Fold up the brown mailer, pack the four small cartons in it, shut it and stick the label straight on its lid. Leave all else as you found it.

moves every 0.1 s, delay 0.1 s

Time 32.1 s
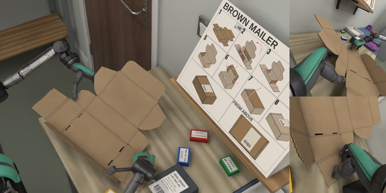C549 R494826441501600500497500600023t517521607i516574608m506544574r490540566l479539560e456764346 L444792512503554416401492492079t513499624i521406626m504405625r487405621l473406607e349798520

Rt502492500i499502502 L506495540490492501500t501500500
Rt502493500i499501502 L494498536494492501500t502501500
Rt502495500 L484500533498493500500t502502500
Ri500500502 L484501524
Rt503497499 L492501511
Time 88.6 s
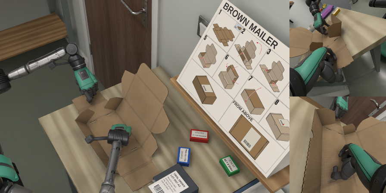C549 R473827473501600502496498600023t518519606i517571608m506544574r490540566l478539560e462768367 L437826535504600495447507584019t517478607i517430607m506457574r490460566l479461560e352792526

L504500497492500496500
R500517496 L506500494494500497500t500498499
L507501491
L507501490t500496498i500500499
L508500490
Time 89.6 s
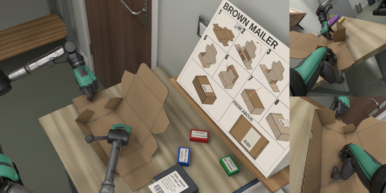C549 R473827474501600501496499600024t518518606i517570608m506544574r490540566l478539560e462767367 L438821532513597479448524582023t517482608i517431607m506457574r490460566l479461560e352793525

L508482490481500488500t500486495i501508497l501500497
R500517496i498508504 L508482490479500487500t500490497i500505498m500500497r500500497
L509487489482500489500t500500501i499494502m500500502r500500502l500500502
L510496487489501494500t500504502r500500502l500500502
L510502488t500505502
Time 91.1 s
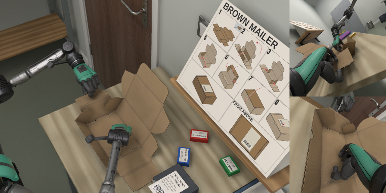C549 R473827473501600501496499600023t518519606i517571608m506544574r490540566l478539560e462767367 L443812526529585456454553571017t517479606i518436608m506457574r490460566l478461559e354796520

L500499503504499503500i500505500
L501499502503499502500i500505500
L501500502502499501500i501505500
Li501505500
Li501505499
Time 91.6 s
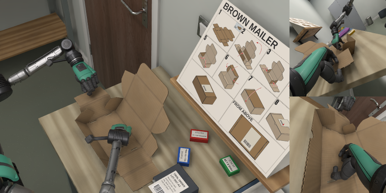C549 R473827473501600501496499600023t518519606i517571608m506544574r490540566l478539560e462767367 L442811527527588461451547573013t517479606i519444608m506457574r490460566l478461559e352796521

Lt500499500i500501499
L502501499500500501500t500496499i500502498m500500499r500500499l500500499
L506493494506500502500t501492499i501504497m500500497r500500497l501500497
L511482487513500503500t500491498i501507496
L514476482517499503500t500496499i500503498m500500497r500500497l501499497
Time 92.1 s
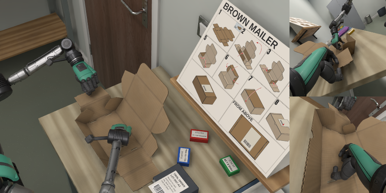C549 R473827473501600501496499600024t518518606i517571608m506544574r490540566l478539560e462767367 L443808525525592469450540577003t517472605i520450605m506457572r490460563l479461557e353795522

L515477479518498503500t500495499i500505499m500500497r500500497l501499498
L516481477519498502500m500500497l500500498
L517483476520498500500t500498500i500502501m500500497r500500497l500500498
L518487474520497500500t500498500i500502501r500499498l500499499
L520491473520497500500t500497499i500502500m500499498l500499499
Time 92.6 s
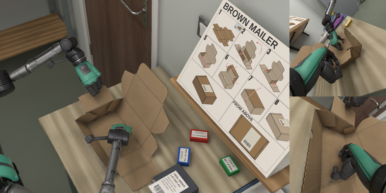C549 R473827473501600501496499600023t518519606i517571608m506544574r490540566l478539560e462767367 L449798516523597499446514583000t518469606i520453605m507457568r490460560l479460554e356792524

L521496471519496501500i500503499r500498499
L522500470518495501500t500496498
L521505471518495502500t500496497i501504498
L520511473516495503500t500495497m500500499r499499499l500500499
L513515485i501505498l500499499
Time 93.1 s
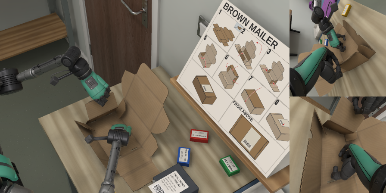C549 R473827473501600502496498600023t518519606i517571608m506544574r490540566l478539560e462767367 L459794501520591536439483577000t517467605i520453605m507456566r490458558l479459553e369787522

L503516502498500502500
L489514525486504501500t501495498i501507497m500499498r500500498l500499499
Ri499506503 L479511540478507499500
L482509535481506498500
hold
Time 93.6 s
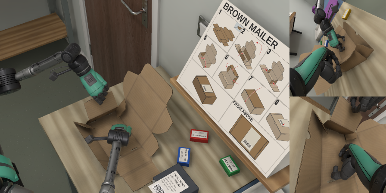C549 R473827473501600501496499600023t518519606i517571607m506544574r490540566l478539560e462768367 L454795508521596518443497582000t518466607i520451606m507455564r490458557l478458552e364789524

hold
hold
L501504504499500501500t500495496m500500499r500499499l500500499
Ri499506504 L496508512496501500500t500498499i500504498
L490511520493502499500t500501500i500500501m500500501r500501500l500500501
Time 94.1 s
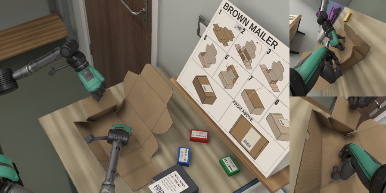C549 R473827473501600501496499600023t518519606i517571607m506544574r490540566l478539560e462767367 L453795510523596514444502583000t518466607i520452606m507455563r490457556l478458551e360789525

L487510525491503498500i500499501m500500501r500501501l500500501
L486507526489503497500t500502500i500497501
L487501526487503497500t500502500i500496501
Ri498506504 L487495525485502498500t500504500i500495501
L490488521486502499500t499509499i499486501m500501504r500501502l500500501
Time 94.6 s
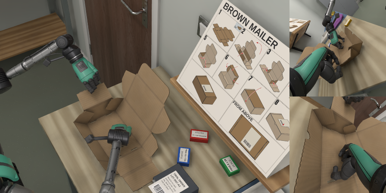C549 R473827473501600501496499600023t518519606i517571607m506544574r490540566l478539560e462767367 L445796522528596492448522583003t518469607i520449607m507455564r490458557l477458552e351791526

L493485515488500499500t499513500i498482501m500500506r500503503l501502503
L497486504491495498500t498515503i497480500m500500506r500501506l501501503
L499490495494487497500t497512506i497484500m500500505l502503504
L501494486496479497500t498506504m500501504r500500503
L501496482497473498500t499501499m500501503r500500502l501501503
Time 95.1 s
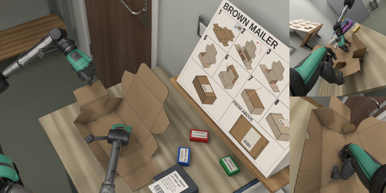C549 R473827473501600501496499600023t518519606i517571607m506544574r490540566l478539560e462767367 L443790524534593483441535573032t516487611i517425608m507455571r490460563l479461556e349792526

Ri499505504 L501497477497469498500t500497496r500500502l500500502
L501497474496467497500t500497496m500500501r500500502
L501498472496468497500t501498498r500500502l500500501e479520477
L501500472497470497500l500500501e488520474
L500503471497473498500e494521470
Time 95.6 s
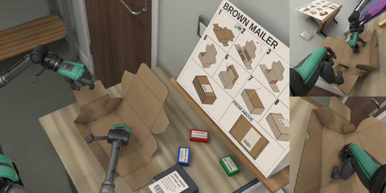C549 R473827473501600501496499600023t518519606i517571607m506544574r490540566l478539560e462767367 L443788512543590498414542530030t516484607i516422608m507456574r490460566l479461559e335802518

Ri498505505 L499507469497474498500
L498512466497474498500
L497516464497474497500
L497521461497474497500
L496524458497473497500e492514445
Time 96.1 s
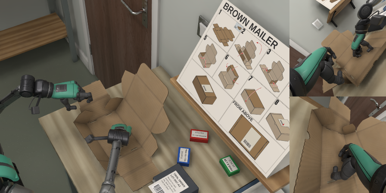C549 R473827474501600502496498600024t518518606i517570608m506544574r490540566l478539560e462768367 L441793494545588513412546487030t516484607i516422608m507456574r490460566l479461559e332813498

L495527455497473498500e494507461
Ri498506504 L495527456497475497500e500503477
L497518472499483498500e503502490
L500508490500493499500
hold
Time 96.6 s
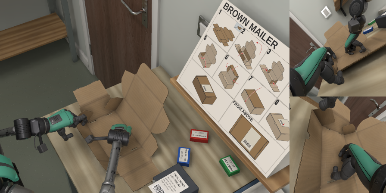C549 R473827474501600502496498600024t518518606i517570608m506544574r490540566l478539560e462768367 L438804475542587526426549453030t516484607i516422608m507456574r490460566l479461559e330816480

hold
hold
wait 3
L502500501
Ri499507503
hold
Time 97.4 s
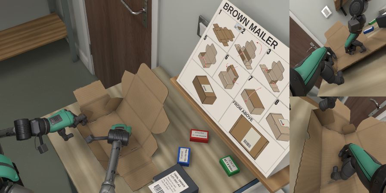C549 R473827473501600502496498600024t518518606i517571608m506544574r490540566l478539560e462768367 L438804476541587526426549453030t516484607i516422608m507456574r490460566l479461559e331816480

hold
L508517507503500495500t500496499i500505500
L513531511506500491500
L514533512506500491500i500505500
L512522510503500494500t501496500i501505500
Ri498506504 L511511508i501505500
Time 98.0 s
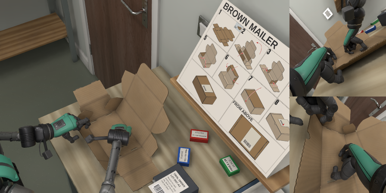C549 R473827473501600501496499600023t518519606i517571607m506544574r490540566l478539560e462767367 L442813479549581531431558457024t516481607i516427608m507456574r490460566l479461559e326815484

L509504506i501505500
L508500505499500502500t500498500i500505500
L508500505498500503500t500497500i500505500
L508500505497500505500t500496499i500505500
L508500505497500506500t500496499i500505500
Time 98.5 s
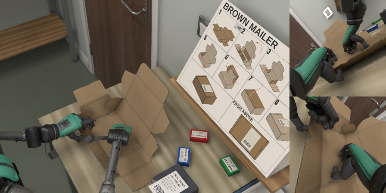C549 R473827473501600501496499600023t518519606i517571607m506544574r490540566l478539560e462767367 L446815482549581531432558456016t517477607i517435608m507456574r490460566l479461559e328815485

L507499505496500507500t500501500i501505500
L507499505495500509500i501505500e518501503
L507499504493500511500i501505500e524499509
L508499504492500513500i501505500e529497514
L508498504490501515500i500505500e535494518
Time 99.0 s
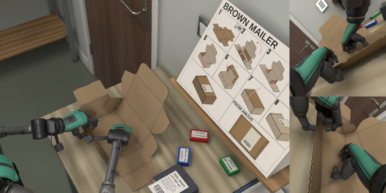C549 R473827473501600501496499600023t518519606i517571607m506544574r490540566l478539560e462767367 L448815484536590523424543451012t517476607i519443608m507456574r490460566l479461559e339815487

L507497504489501518500i500505500e540490522
L507496503488500521500t500498499i500501499e544486522
Ri498505504 L506496503487500521500t500492497i501504496m500500498r500500498l500499499e543483519
L505497502491500514500t501486495i502509493m500500497r500500497l501500497e528488511
Lt502483493i503512491m500500497r500500497l501499497
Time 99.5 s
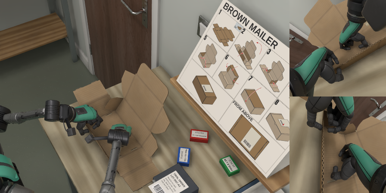C549 R473827473501600501496499600023t518519606i517571607m506544574r490540566l478539560e462767367 L450813484508600505416510447008t517475606i519448607m507456573r490460566l478461559e356810496

Li502509495m500500497r500500497
Lt502486494i502512495m500500497r500500497l501499498
R500516497t501490501i498512503 L502502501500500501500t502486493i503513493m500500497r500500497l500500498
R500511496t498483506i496520507 L503505502m500500497r500500497l500500498e501499504
R500502496t497476511i497530513 L504509503i503513490m500500497r500500497l500500498e500497508
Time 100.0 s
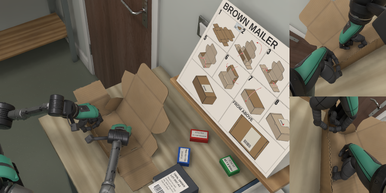C549 R473826474501600501496499600025t518518606i516573608m506544574r490540566l478539560e462767367 L450812484503600502415504447000t517466607i520452606m507456568r490460561l479460555e359809497

R501481496t499475513i498526515 L505511504499500502500e500497509
R501461498t500476509i500524511e505481496 L505513504i503513491m500500497r500499498l500499498e499497508
R502450501t501488505i503510503 L504513503e498498505
R501453500t500495503i502504500 L502513502i502513493m500499498
R503470495501501502500t499500502 Lr499499499l500499499
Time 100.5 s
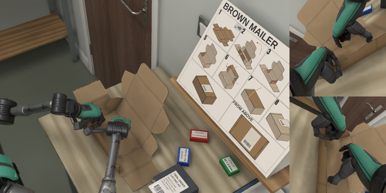C549 R473812472501600500496500600072t517487621i515605624m506544574r490540566l478539560e464761365 L451813485503600501415503447000t518466606i520451604m507456564r490459558l479459552e360807501

R506486491503503504500t498501501i499501500
R510495485506505506500
R512497480508506508500t499501500 Lm500500499r500499499
R514497476509507510500
R514499474510507511500
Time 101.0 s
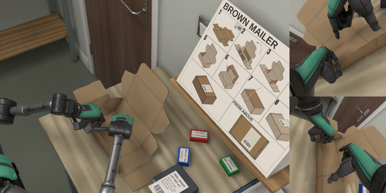C549 R476803465492599510504490599072t515488623i515605624m506544574r490540566l478539560e461759353 L451813485503600501415503447000t518466606i520451605m507455563r490458556l478458551e360807501

R515500473511508511500
R515501473511509512500i500501500
R513501476511508511500
R510502479510507510500
R508503483509507509500
